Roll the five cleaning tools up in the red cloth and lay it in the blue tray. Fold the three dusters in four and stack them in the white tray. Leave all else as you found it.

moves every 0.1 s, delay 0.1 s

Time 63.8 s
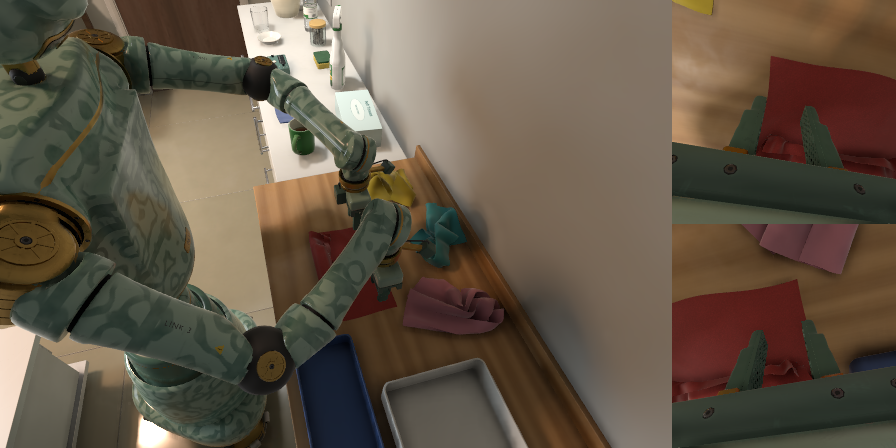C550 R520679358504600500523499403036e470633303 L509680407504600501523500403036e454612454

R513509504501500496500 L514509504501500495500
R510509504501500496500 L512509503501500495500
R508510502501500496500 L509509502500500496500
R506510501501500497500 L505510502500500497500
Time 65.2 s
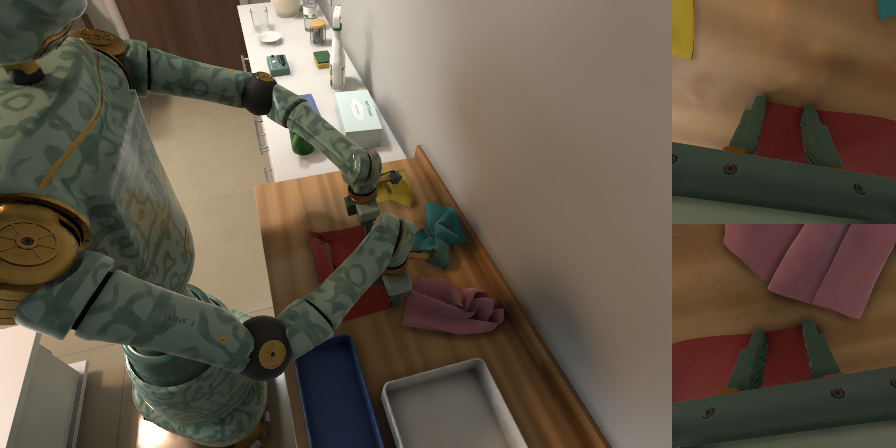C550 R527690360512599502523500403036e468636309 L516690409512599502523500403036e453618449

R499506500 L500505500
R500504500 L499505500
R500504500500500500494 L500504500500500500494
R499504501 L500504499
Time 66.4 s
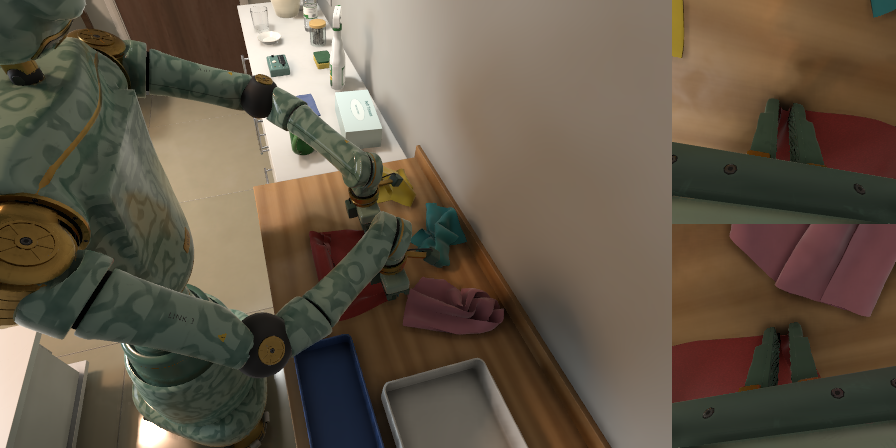C550 R526691362512599502523499403012e468637310 L517690407512599502523499403012e453618446

R498503502 L500502497
R498503503 L500503497
hold
R499502501
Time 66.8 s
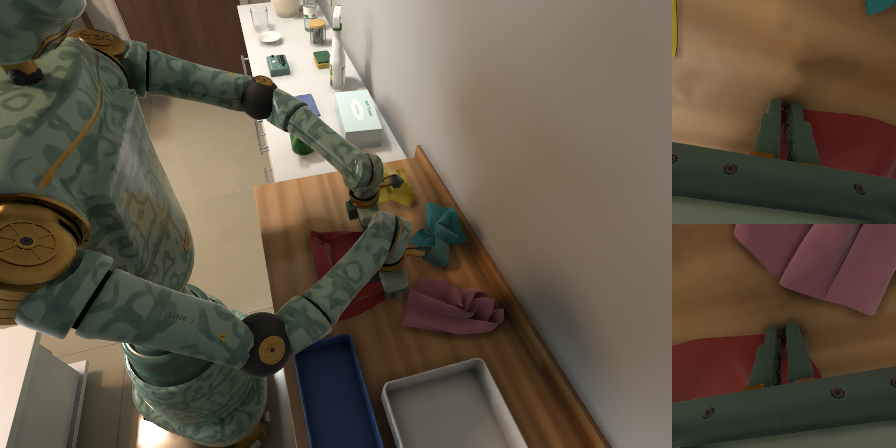C550 R526691363512599502523500403008e468637310 L517690406512599502523500403008e454618445

hold
hold
R498499500 L498500500
R497496499 L496497500
R497493499 L494494500500500501500
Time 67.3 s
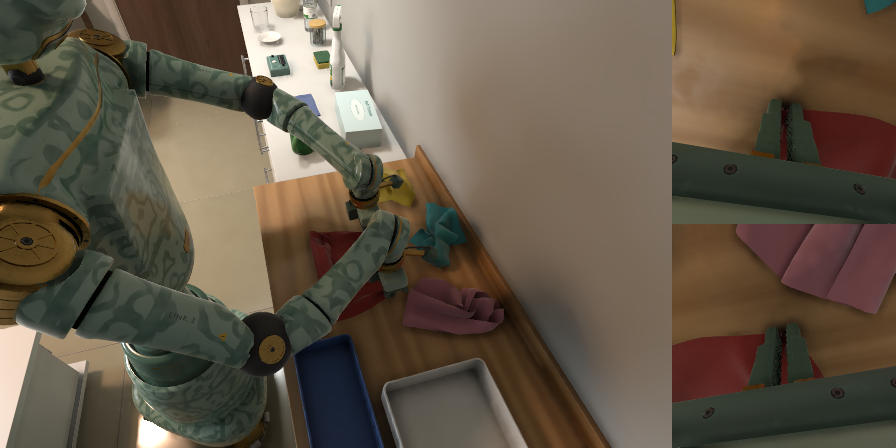C550 R526691363512599502523500403008e468637310 L517690406512599502523500403008e453618446

R496490498 L493491500
R494489497 L492490499500500500500
R493488497 L492489499
R493487497501500500500 L492487500501500499500
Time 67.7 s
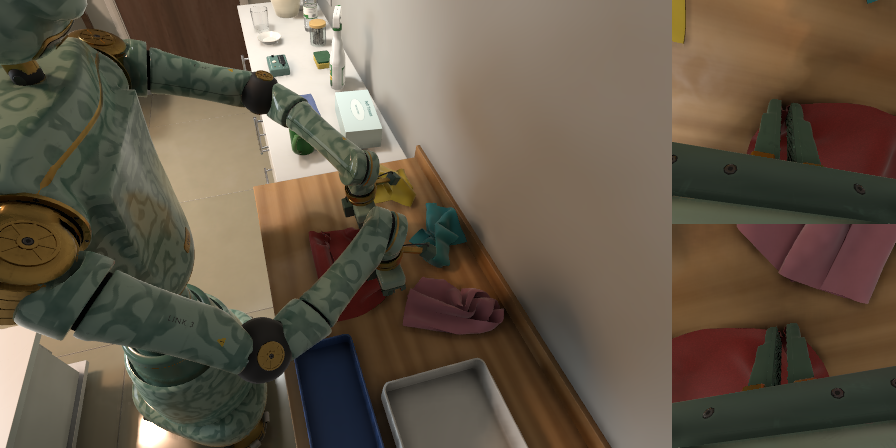C550 R524687362512599502523500403008e468637308 L514687405512599502523500403008e453617449

R492486497 L491486500
R490486496500500499500 L490486499
R489486497 L489486498500500499500
R487486496500500499500 L487485498
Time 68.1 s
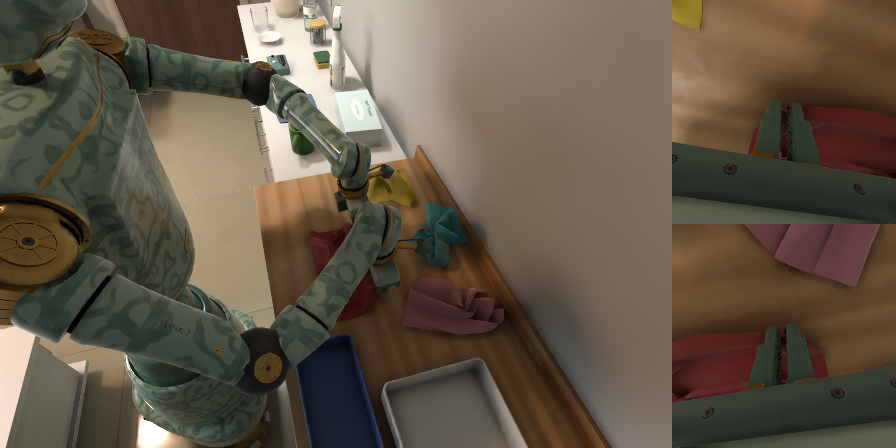C550 R520681361513599503523500403008e468636303 L510681405513599503523500403008e453614454

R486485496501500498500 L485485497500500498500
R484485495501500498500 L483485496501500498500
R481486495500500498500 L482485496501500498500
R480489495500500498500 L481488495501500498500
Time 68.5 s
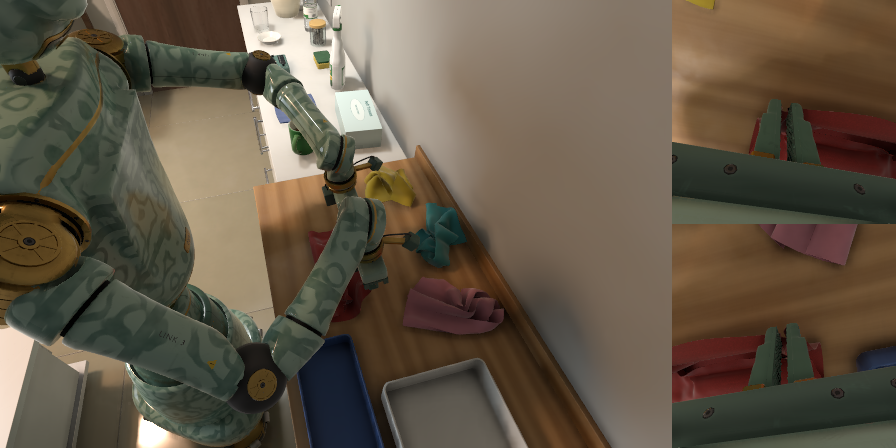C550 R514674359516599504523501403008e467636297 L504675404516599504523500403008e452610459

R481492494500500498500 L481492496501500498500
R481496494501500498500 L481496495501500497500
R481498495501500497500 L480499495501500496500
R480500495501500496500 L480500495501500496500
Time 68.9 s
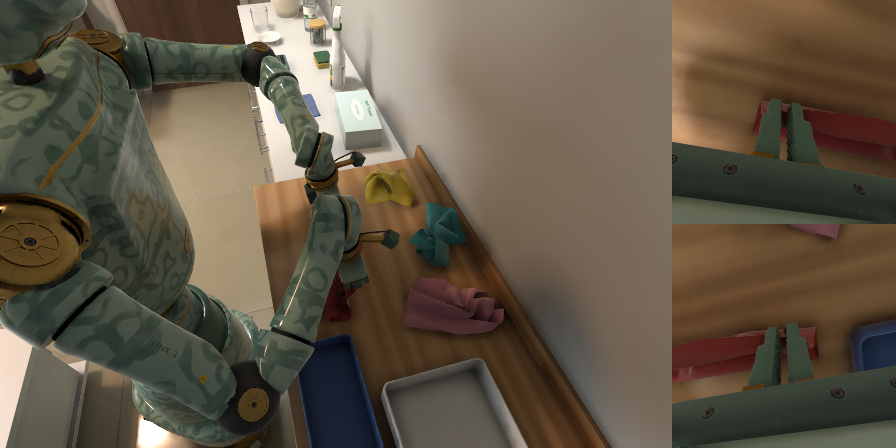C550 R506671357520598505523501403008e465636290 L496671402521598505523500403008e452607463

R480500495501500496500 L480500495501500497500
R480500495501500496500 L479500495501500496500
R480501495500500497500 L480500496501500496500
R487501497500500498500 L488500497
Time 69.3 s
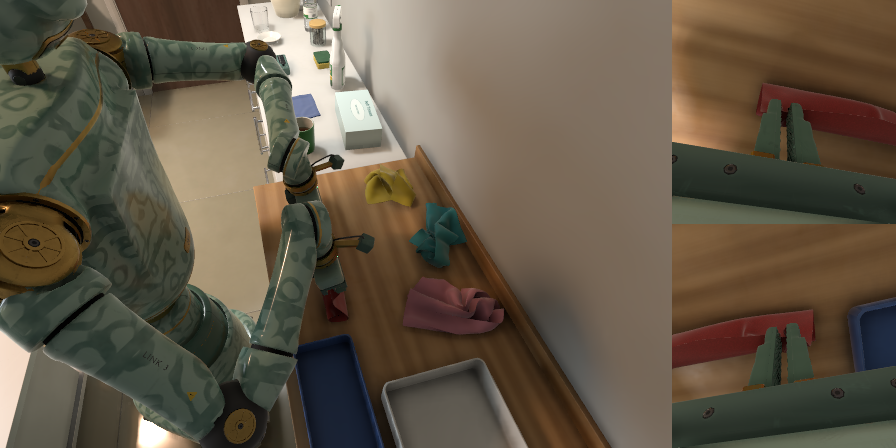C550 R497671354527596507523501403008e461637284 L487671400527596506523500403008e451607464

L496500499
hold
hold
hold
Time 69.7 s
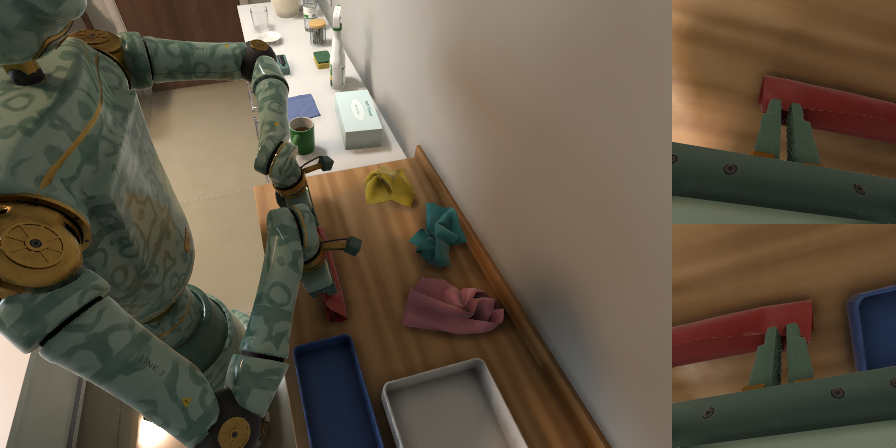C550 R494671354528596507523500403008e459638283 L484671399528596507523500403008e451607464

hold
R494502498500500498500e493506498 L494503499501500498500
R489505497501500495500 L488506498501500496500
R487507496501500495500 L486506497501500495500
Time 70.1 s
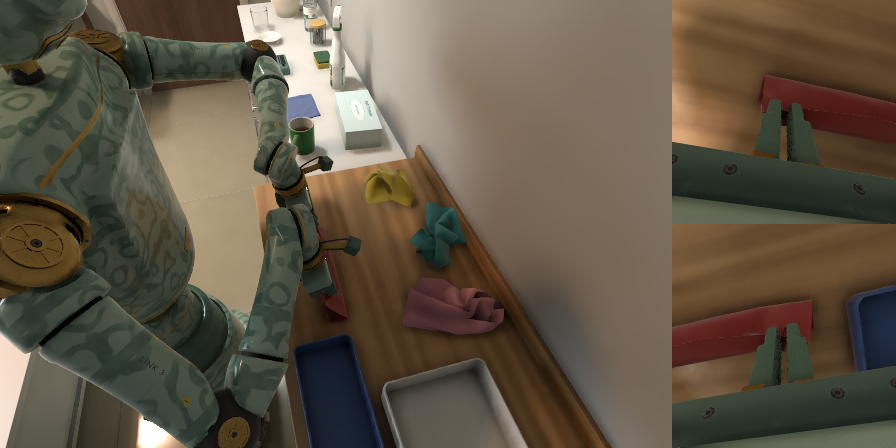C550 R493671354529595507523500403008e458639282 L483672399530595507523500403008e451607464

R487508497501500495500 L487507497502500494500
R489509497501500495500 L489508498502500495500
R491509497501500495500 L490508499501500495500
R492509498501500495500 L491508499501500495500
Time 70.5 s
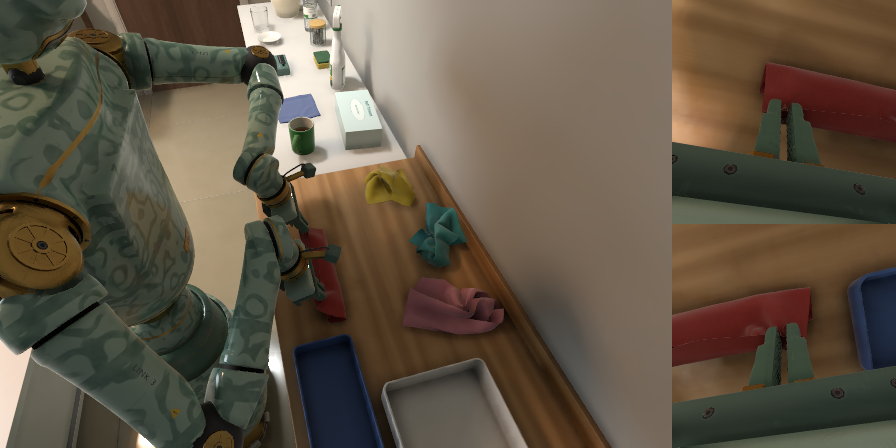C550 R488675352537592509523500403008e452642279 L477675398537592509523500403008e451610463

R492509498501501495500 L492509499501500496500
R492510498501501495500 L493510499501500496500
R493510498501500496500 L493511498501500496500
R495510499501500496500 L494510499502501496500
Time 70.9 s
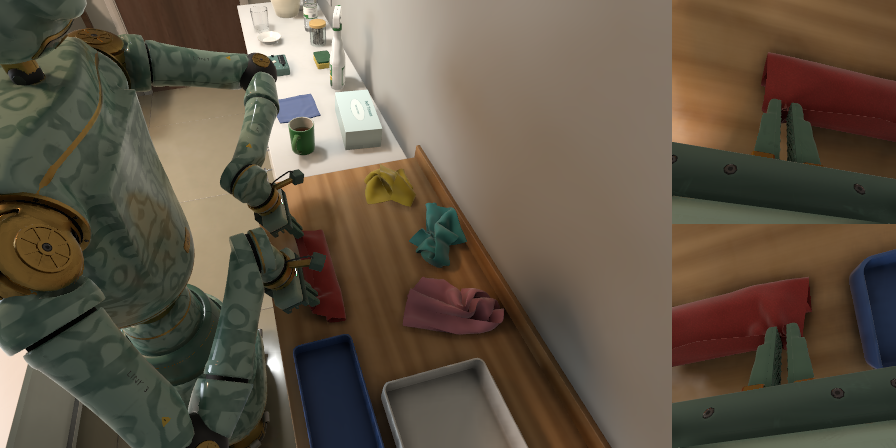C550 R484679352544589510522500402008e447645276 L474679397543589510523500403008e450614462

R497510499501500496500 L496510500501500496500
R498510499500500497500 L498510500501500497500
R499509500500500497500 L499510500501500497500
R499509500 L499509500
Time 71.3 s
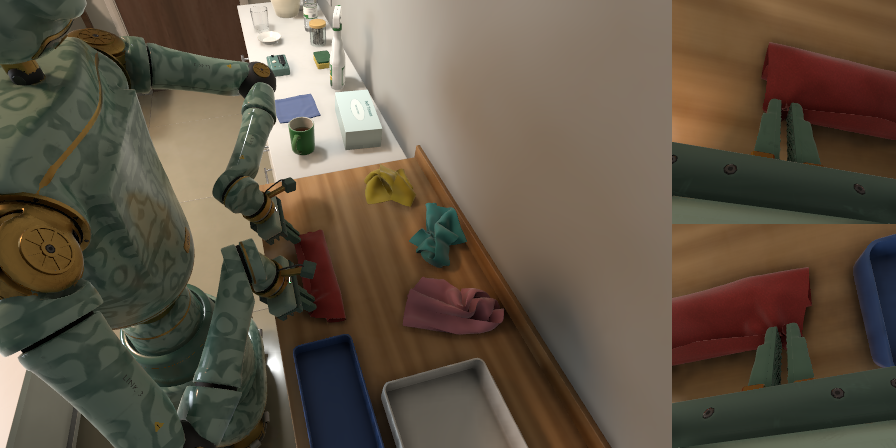C550 R483684351548587511522500403008e444646275 L472684397548587512523500403008e449618460

R499509499500499498500 L499508500500500498500
hold
R500501500 L500501500
hold
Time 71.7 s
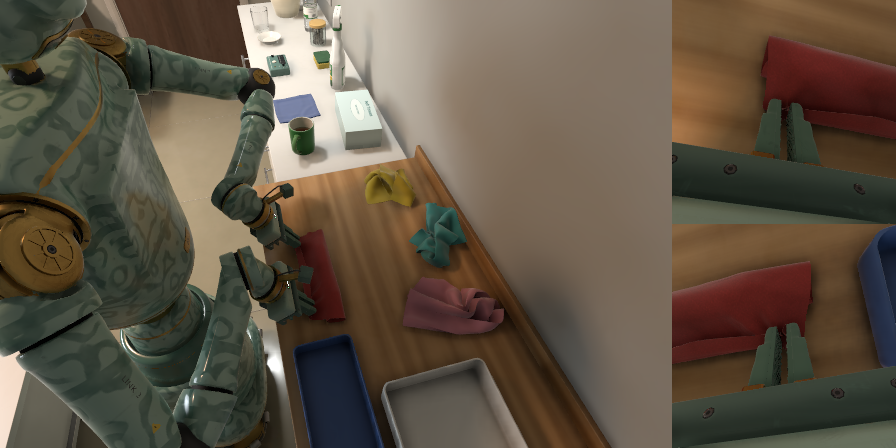C550 R483687351551585512523499403008e442647274 L472688397551585512523500403008e449620459

hold
hold
hold
hold
R500499500500501500500
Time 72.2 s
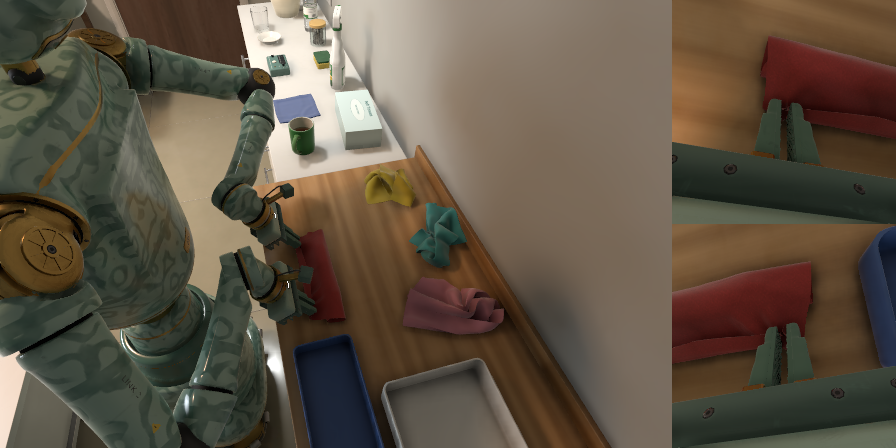C550 R483688351551585512523499403008e442647274 L472688397551585512523500403008e449620459

hold
R500500499500500500500
hold
hold
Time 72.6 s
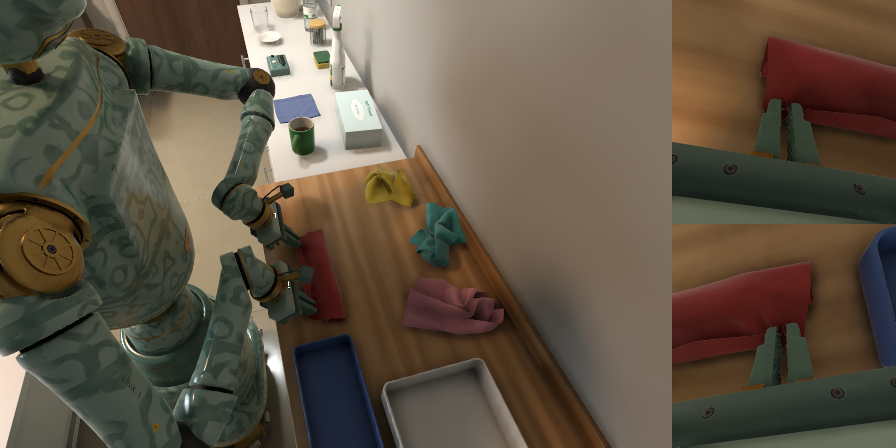C550 R483688351551585512523500403008e442647274 L472688397551585512523500403008e449620459

R498499500 L498499500
R496499500501500500504 L497499499501500500504
R496499499501500499500 L496499500501500499500
R496499499501500497513 L496499500501500497512
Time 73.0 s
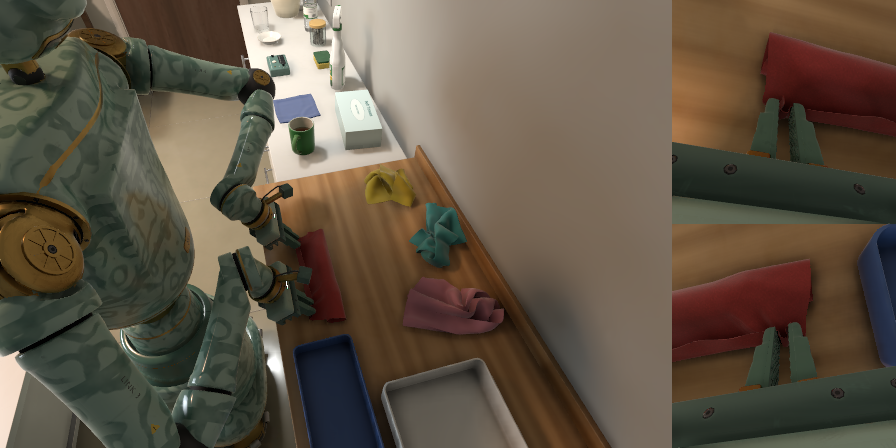C550 R482687351551585512523500403012e442647274 L472687396551585512523501403012e449620459

R497498499500500497500 L497498501501500497500
R496498497500500497503 L496498501500500497503
R493497496500499499500 L492497500500500499500
R489494496500499502503 L488495499500500502503e502497499
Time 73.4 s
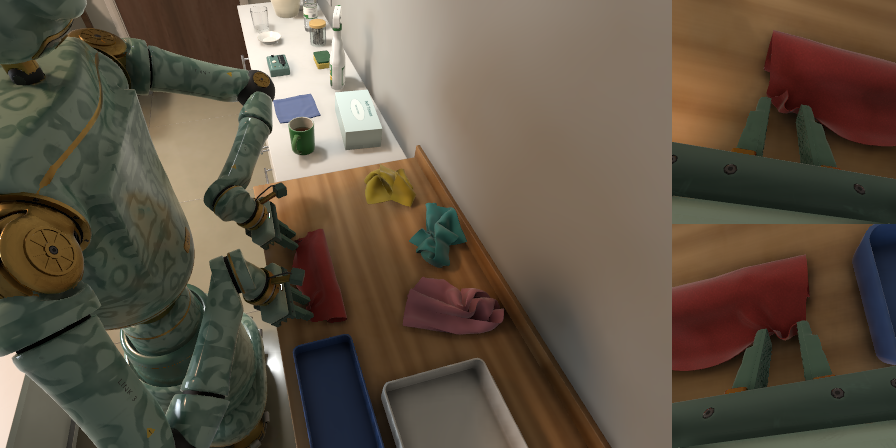C550 R480687350555583513523500403027e440647272 L470687397555583513523500403027e448621459

R488492496499500503500 L488492499499500503500
R490491497499500504505 L490490499499500504500
R493490500498495505500 L493490502499500506500
R497490501497489506507 L495490506499500508504
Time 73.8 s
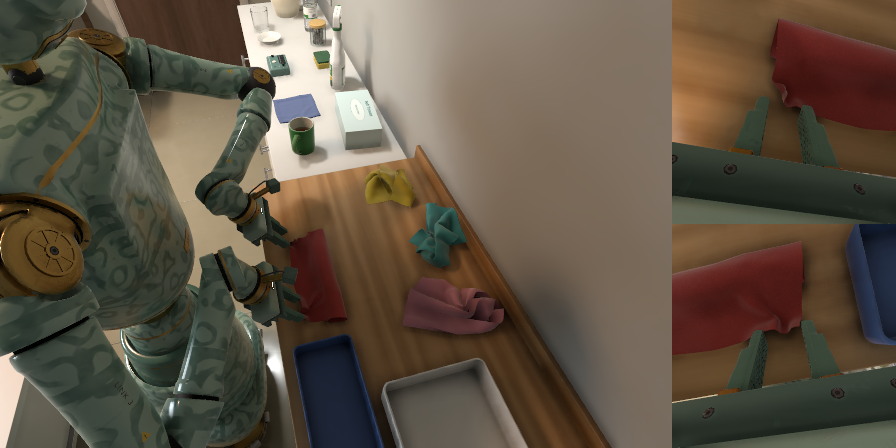C550 R476683349550586513525500403035e439647271 L465683396550586512522500403030e449620459

R499490501496487507500 L497489511498500509500
R499489501496487507506 L497488516498501509500
R500488503496487507500 L497488521498501509500
R501487503496487507506 L498487525498501509504
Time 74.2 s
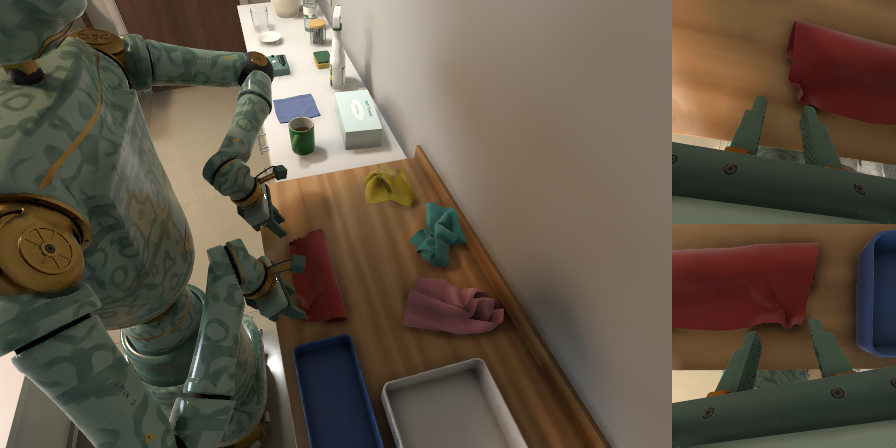C550 R475678349538591517543498410048e444642270 L464678402538592509521500402034e448614466

R503487503496486507500 L499486529498501509500
R505487503496486507506 L501485532498500509500
R506486504496487507500 L503484536499500509500
R507485505497488507500 L505485536499501509500
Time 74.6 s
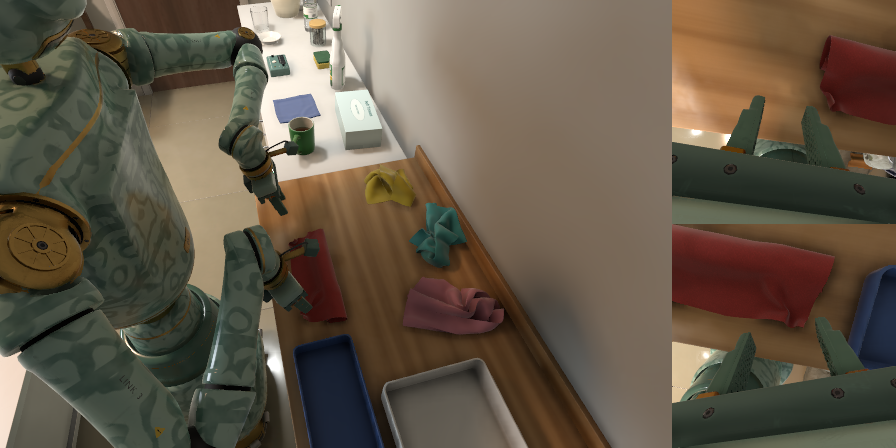C550 R477673351525595517561498421060e451637271 L464672415526596505520500402038e441607481

R505490504498493504500 L504490523
L501496507500500502503
R500500499500500501500
hold
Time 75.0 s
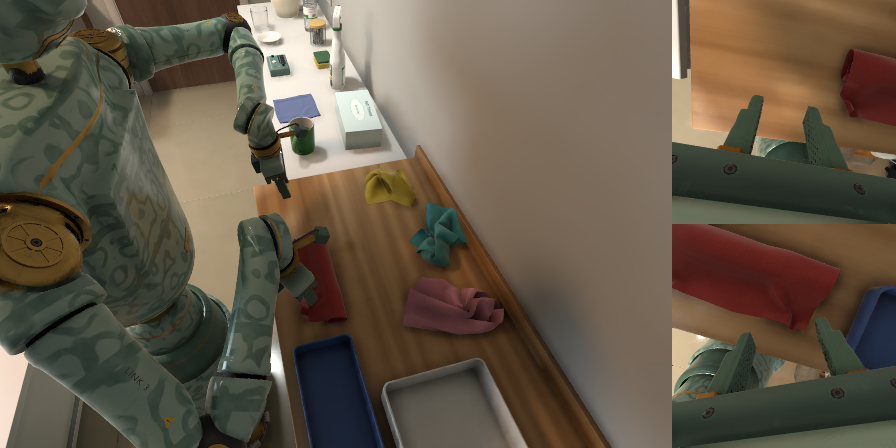C550 R478670352518597517568500427060e456634274 L465668423519598504519500402041e434602489

hold
L500500501
hold
hold
R503500511498492500500
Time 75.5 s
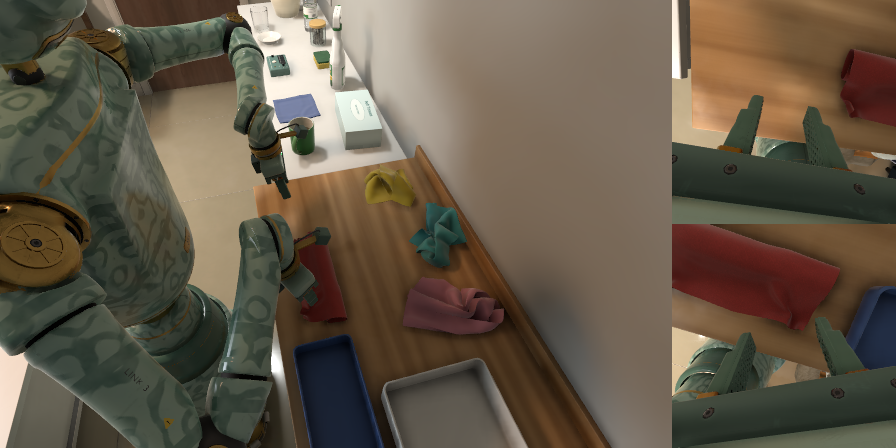C550 R478670352518597517568501427060e457634273 L465668423519598504519501402041e434602489

R507501522496485501503
R509502526496483502500
R509502524496483502500
R507503521496482501500
